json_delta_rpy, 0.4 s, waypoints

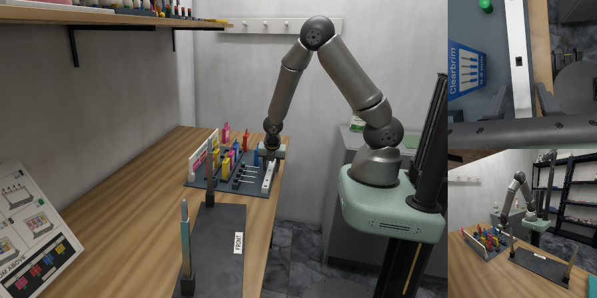R 400 -149 23, 0 -29 -96, -100 0 0, 44. Base. Camera 306 994 573, 24 -89 -38, -96 -26 1

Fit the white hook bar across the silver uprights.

{"arm": {"position": {"x": 0.7, "y": -0.3, "z": 0.6}, "grip": 0.12}}
